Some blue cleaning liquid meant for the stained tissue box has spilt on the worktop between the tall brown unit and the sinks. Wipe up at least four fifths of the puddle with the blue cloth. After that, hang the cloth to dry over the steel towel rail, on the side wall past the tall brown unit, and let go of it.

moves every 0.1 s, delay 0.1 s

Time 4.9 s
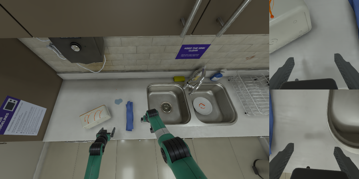C564 R524707279500600500600500502080e536603237 L448706266499588548600500502080e450626181

hold
R507503501501502499500 L500500498
R519508502504506498500e510513489 L500500495
R535514503507511496500e517524478 L500501490499500500500
R549518502510516495500 L501501486
R558518498512519494500 L501501483498500500500
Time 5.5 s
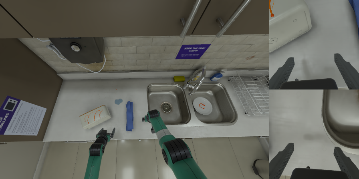C564 R529709279502600503600498497080e538605235 L448706265499588548600500502080e450626180

R563515494513521493500 L501501480498500500500
R565511489514521492500 L500501477498500500500
R564506484514521492500 L500500474498500500500
R563501479514521492500 L500500472498500500500
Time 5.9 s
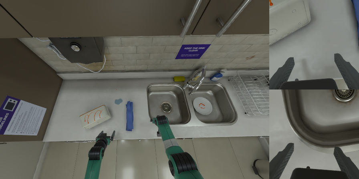C564 R549714278511598516596493474080e547618218 L448706258499589546600500502080e450626173

R561496474514521492500 L501499471497500500500
R558491470514522491500 L501499472497500500500
R556486467514522491500 L501498472497500500500
R553480463514522491500 L501497472497500500500
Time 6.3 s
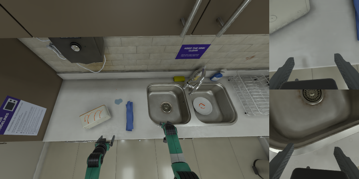C564 R566713271522594524589491454080e550623205 L448706250499590544600500502080e450625168

R551475460514521491500 L500497472
R548470456515521491500 L500497474498500500500
R544466454515521491500 L500497476498500500500
R541461452514521491500 L501497479498500500500
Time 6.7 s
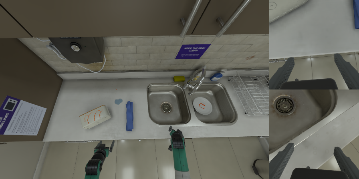C564 R582707260536588531575493434080e550626186 L449705242499591541600500502080e450623161

R537457451514520491500 L501497483
R531459455512518491500 L500497486
R524464462510514493500 L500498489499500500500
R516475474507510495500 L500498493
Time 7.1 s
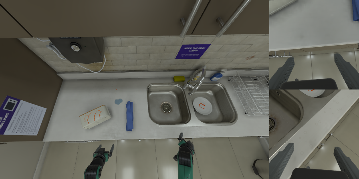C564 R594693243552578535557498418080e544624166 L449704235499592540600500502080e451622155

R509485486 L500499496
hold
hold
L500500500
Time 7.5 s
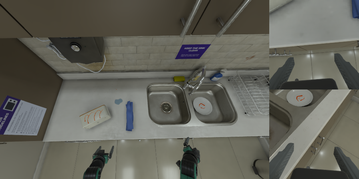C564 R597688238557575535552501414080e542623163 L449704234499592539600500502080e451621155

hold
hold
B500500503
B500501509
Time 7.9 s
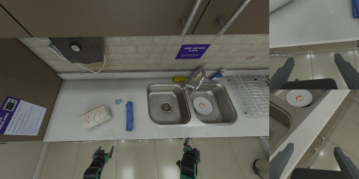C564 R597688238557575535551500414080e542623163 L449704234499592539600500502080e451621155

B500501519
B500502529
B500502539
B500503548
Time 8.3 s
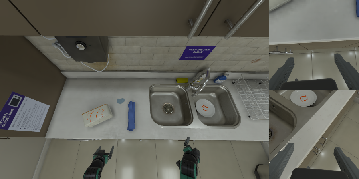C564 R594694243557575535552500415080e539629167 L445710238499592539600500502080e447627158

B500504557
B501504565
B501505571
B501505577
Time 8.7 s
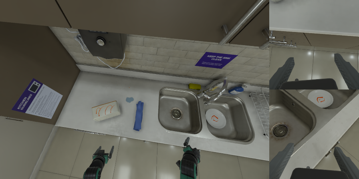C564 R597692245555575537556500417080e547627168 L449708233497592539600500507080e456626153

B501506582
B502505586
B502506588
B502506589
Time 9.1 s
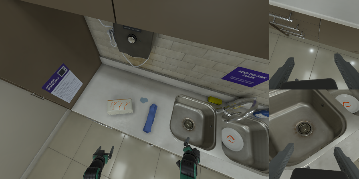C564 R595694247555575538557500418080e545629170 L447710233497592539600500508080e455627153

R499500499500500500500 B502506589
B502505589
R500500500 B502505587
B502505583
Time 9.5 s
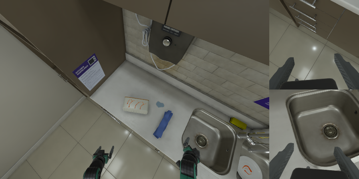C564 R595691244556574536554500416080e543626167 L447707235498592539600500505080e451625156

B502505578
B502505573
B502505567
B501504559
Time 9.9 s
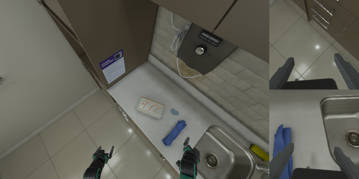C564 R600694248555574537556500417080e550629171 L452710236498592539600500507080e459628156

B501503551
B501502542
B501502533
B501502523
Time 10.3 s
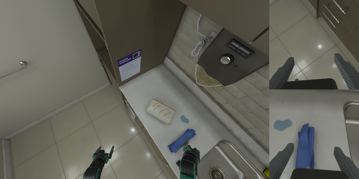C564 R597693241557574535552500415080e543628165 L449708235499592539600500503080e451626156

B500501512
hold
hold
hold
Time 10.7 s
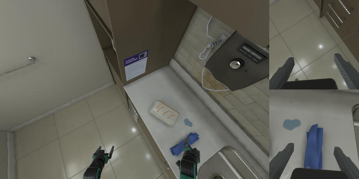C564 R599697244557574535552500415080e545632168 L450712238499592539600500503080e453630159

hold
hold
R500502500 L500502500
R500508500e500508500 L500508500e500508500
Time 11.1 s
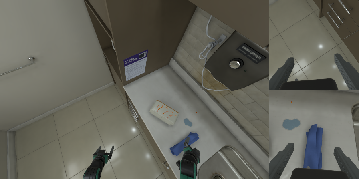C564 R598697245557574535553500415080e545632168 L450712238499592539600500503080e453630159

R500517500e500517500 L500517500e500517500
R500527500e500526501 L500527500e500526501
R500534500e501530501 L500534500e500530502
R500534500e500530501 L500534500e500531502
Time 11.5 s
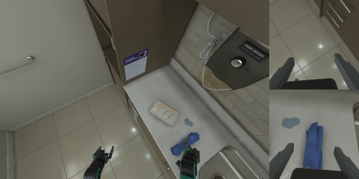C564 R598697241557575534551500414080e543632166 L449712237499592539600500502080e451630158

R500532500e500530501 L500533500e500530501
R500529500e500529500 L500530500e500529500
R500526500e500529499 L500526500e500529499
R500520500e500526498 L500519500e500525497
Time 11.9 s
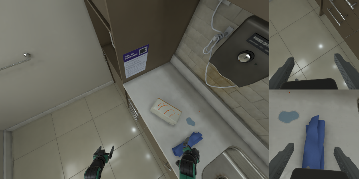C564 R597697238557574535552500415080e543632163 L449713233499592539600500502080e451630154

hold
hold
hold
L500501500
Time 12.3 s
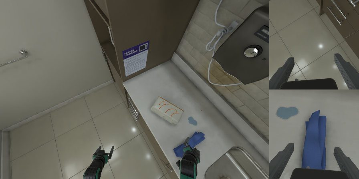C564 R600692237557574535551500414080e545628162 L451708233499592539600500502080e453626153

hold
hold
R501506501499500502500
R503512501497500504500
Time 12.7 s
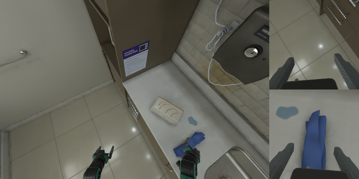C564 R600692237557574535552500414080e545627162 L451708233499592539600500502080e453626153

R505519502495500508500
R506524503494501510500
R507527503494501511500
R507527503494501511500
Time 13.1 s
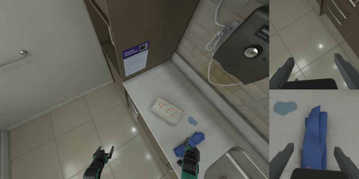C564 R601698238551580531551500414080e545629168 L451708233499592539600500502080e453626153

R506524502494500510500
R505519502495500508500
hold
hold
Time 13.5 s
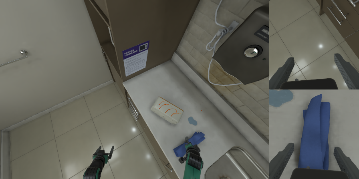C564 R603705239544586526551500414080e547630174 L451708233499592539600500502080e453626153

hold
R500501499
hold
hold
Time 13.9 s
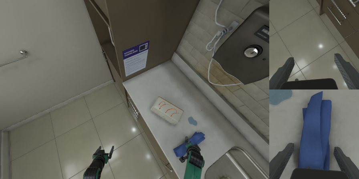C564 R603706239542587525551500414080e548630175 L451708233499592539600500502080e453626153

hold
hold
R500501500
R500504500
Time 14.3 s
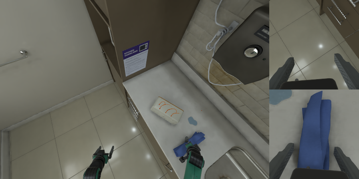C564 R603706239542587525551500414080e548630175 L451708233499592539600500502080e453626153

R500506500
R500508501
R500508500
R500508500
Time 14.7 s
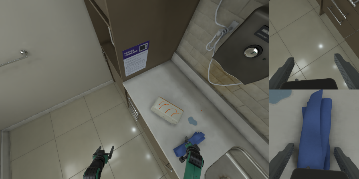C564 R603708239542587525551500414080e548630176 L451708233499592539600500502080e453626153

R500508500
R500500500
hold
hold
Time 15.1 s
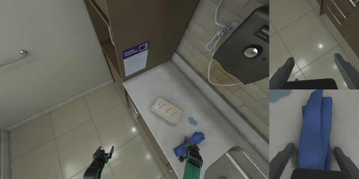C564 R603709239542587525551500414080e548630176 L451708233499592539600500502080e453626153

hold
hold
hold
R500500500500500500460
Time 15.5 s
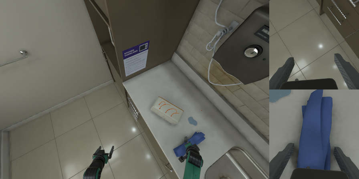C564 R603709239542587525551500414080e548630176 L451708233499592539600500502080e453626153

R500500500500500500460
R500500500500500500460
R500500500500500500460
R500500500500500500490
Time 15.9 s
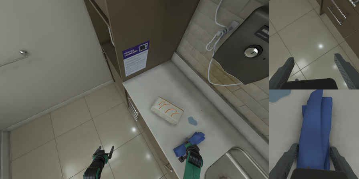C564 R603709239542587525551500414049e548630176 L451708233499592539600500502080e453626153

R500500500500500500490
R500500500500500500490
R500500500500500500490
R500500500500500500490
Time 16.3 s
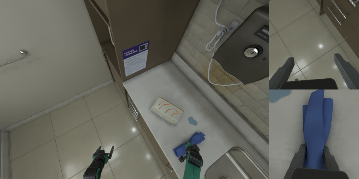C564 R603709239542587525551500414024e548630176 L451708233499592539600500502080e453626153

R500500500500500500490
R500500500500500500490
R500500500500500500492
R500500500500500500491
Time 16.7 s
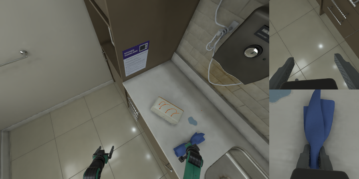C564 R603709239542587525551500414018e548630176 L451708233499592539600500502080e453626153

R500500500500500500491
R500500500500500500492
R500500500500500500494
R500500500500500500494
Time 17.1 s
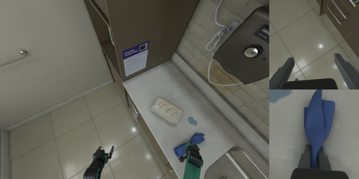C564 R603709239542587525551500414010e548630176 L451708233499592539600500502080e453626153

R500500500500500500495
R500500500500500500495
hold
hold
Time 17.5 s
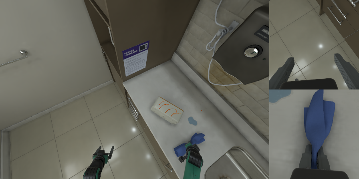C564 R603709239542587525551500414009e548630176 L451708233499592539600500502080e453626153

R501490502501499497500
R502479505503498494500
R504460510507497489500
R505447515510495485500
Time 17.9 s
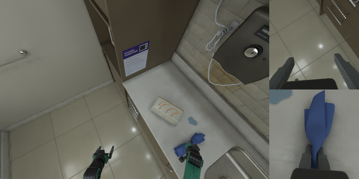C564 R603705240544586527552500414009e547630174 L451708233499592539600500502080e453626153

R506439526511491483500
R507441538510486485500
R507454551507481490500
R507472559503478495500
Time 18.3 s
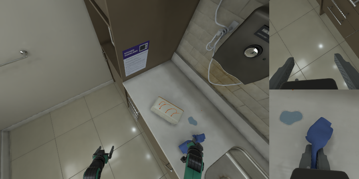C564 R605690246553576538558500418009e546629169 L451708233499592539600500502080e453626153

R506494559499477500500
R504513553495478504500
R502531540491483508500
R500543527489488510500
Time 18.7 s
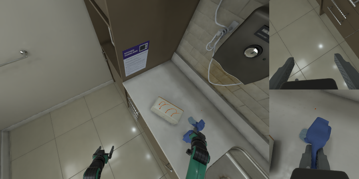C564 R607686265543574551577499436008e552631183 L451708233499592539600500502080e453626153

R499550514487493510500
R498551505488496510500
R498545500489499508500
R498537498491500507500
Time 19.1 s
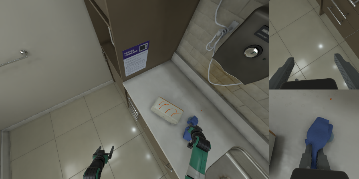C564 R607699270532583545582500442008e557630192 L451708233499592539600500502080e453626153

R498524498
hold
hold
hold
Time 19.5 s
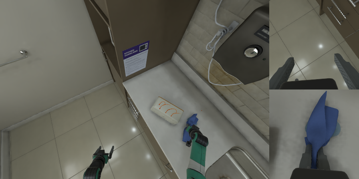C564 R606708270527588539581500442008e561629198 L451708233499592539600500502080e453626153

hold
hold
R504501497
R507501495
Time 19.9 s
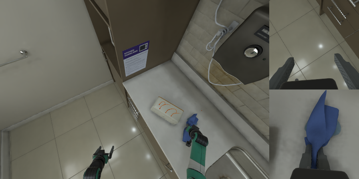C564 R606708270527588538581500442008e561629198 L451708233499592539600500502080e453626153

R511501492
R512501491499499500500
R513501490
R513501490
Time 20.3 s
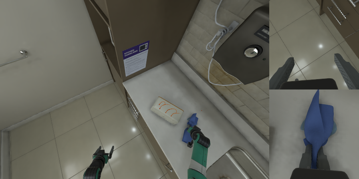C564 R609708268527588538582500442008e562629198 L451708233499592539600500502080e453626153

R513501490
R513501490
R513501490
R513501490
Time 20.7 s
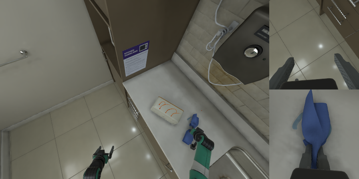C564 R613708265527588538582500443008e563629197 L451708233499592539600500502080e453626153

R513501491
R513501491
R513501490
R511500489
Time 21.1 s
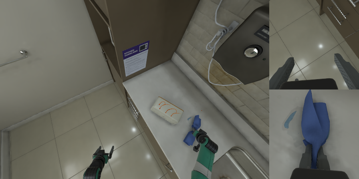C564 R617708262527588538582500443008e564628196 L451708233499592539600500502080e453626153

R506500488
R500500489
R492501494
R486501501
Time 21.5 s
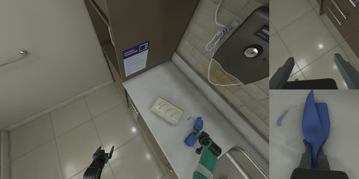C564 R619708259527588538582500443008e564629195 L451708233499592539600500502080e453626153

R482501508
R481501511
R480501513
R480501513
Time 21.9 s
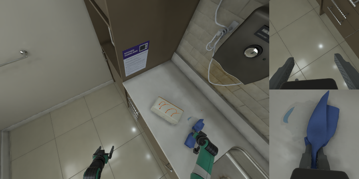C564 R615708260527589538582500442008e562629194 L451708233499592539600500502080e453626153

R480501514
R480501514
R480501514
R480499514500500500500
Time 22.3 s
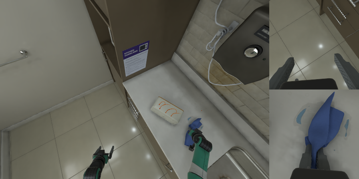C564 R609708264527588538582500442008e560629195 L451708233499592539600500502080e453626153

R482492513502500499500
R484480513504500497500
R487462512509499494500
R489444511513497492500
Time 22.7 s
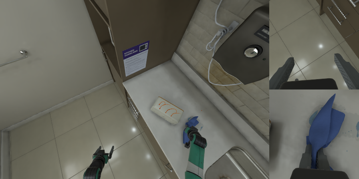C564 R603707268528588539582500442008e559630195 L451708233499592539600500502080e453626153

R487432509516493491500
R485426508518490490500
R481424507518488490500
R477425507518486490500
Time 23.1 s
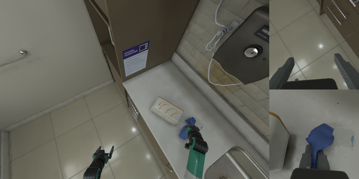C564 R599688271533579552584501446008e553631185 L451708233499592539600500502080e453626153

R469428508518484491500
R460433509517482492500
R449442510515481494500
R440452510512480495500
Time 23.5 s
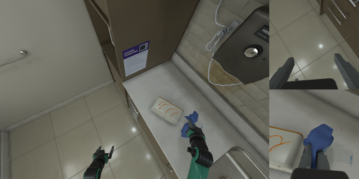C564 R591666273530564570591501460008e548630174 L451708233499592539600500502080e453626153

R432462511510479497500
R427470511508479498500
R425475511507478499500
R426478510506479500500
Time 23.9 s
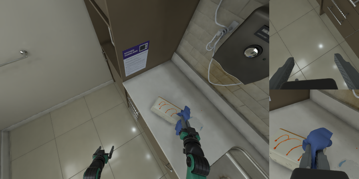C564 R572653276518555582598500479008e549629167 L451708233499592539600500502080e453626153

R436482508505482500500
R449486506503485500500
R468491504
R483495503
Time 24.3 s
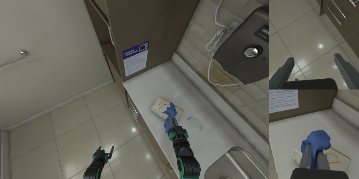C564 R550647279501550587600500499008e553629166 L451708233499592539600500502080e453626153

hold
hold
R499500500
hold
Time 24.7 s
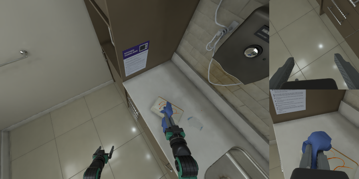C564 R547646280498550587600500502008e553629167 L451708233499592539600500502080e453626153

hold
hold
hold
hold
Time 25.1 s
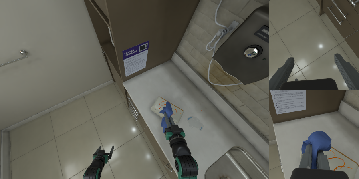C564 R547646280498550587600500502008e553629167 L451708233499592539600500502080e453626153

R500500500500499500500
hold
hold
hold
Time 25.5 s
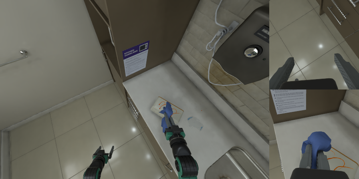C564 R547646280498550587600500503008e553629167 L451708233499592539600500502080e453626153

hold
hold
hold
hold
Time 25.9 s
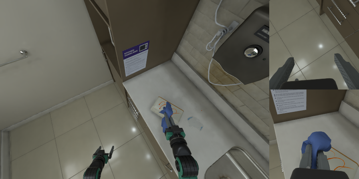C564 R547646280497550587600500503008e553629167 L451708233499592539600500502080e453626153

R501500500
R510502500500502500500
R522503500500505500500
R540506500500509500500
